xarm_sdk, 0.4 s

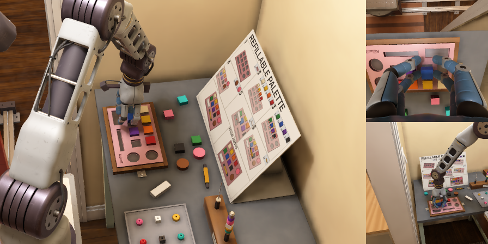R 553 456 50, -13 1 -99, 1 100 1, 22, tips 18 -19 147, 18 19 146, -18 20 147, -18 -20 147. Base. Camera 373 -773 1401, 19 65 -74, 98 -21 6
arm.set_servo_cartesian([552.8, 456.0, 50.5, 179.6, -7.6, 179.6])
arm.set_gripper_position(145)
arm.move_thumb(18.4, -18.6, 146.6)
arm.move_index(18.4, 19.0, 146.1)
arm.move_middle(-18.4, 20.1, 147.0)
arm.move_ring(-18.4, -20.4, 146.9)
base.move(0.0, 0.0, 0.0)

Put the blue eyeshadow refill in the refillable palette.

arm.set_servo_cartesian([552.8, 456.1, 42.3, 179.6, -7.6, 179.1])
arm.set_gripper_position(147)
arm.move_thumb(18.4, -18.7, 146.7)
arm.move_index(18.4, 19.3, 146.2)
arm.move_middle(-18.4, 14.6, 144.9)
arm.move_ring(-18.4, -14.4, 145.0)
base.move(0.0, -0.1, 0.0)
